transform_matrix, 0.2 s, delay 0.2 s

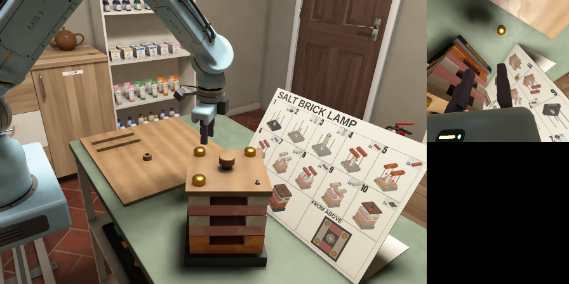R 542 -113 180, -1 0 -100, 79 61 -1, 38. Base. Camera 119 -741 544, 51 73 -46, 83 -56 2
matrix: -0.615 0.789 -0.010 0.542 0.789 0.615 -0.001 -0.113 0.005 -0.009 -1.000 0.180; gripper: 0.038
base: 0.000 0.000 0.000

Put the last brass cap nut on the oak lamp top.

matrix: -0.801 0.599 -0.002 0.555 0.599 0.801 -0.004 -0.094 -0.001 -0.004 -1.000 0.091
